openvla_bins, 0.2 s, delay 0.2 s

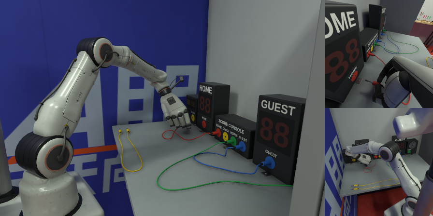R 124 98 1070, 37 82 43, 24 36 -90, 0, tips 25 50 155, 26 78 157, 10 63 92, -14 60 82, -31 58 74. Base. Camera 363, 0 -98 -22

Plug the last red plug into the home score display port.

139 127 129 128 125 128 0 128 128 128 128 128 128 128 128 128 128 128 128 128 128 128 128 128 128
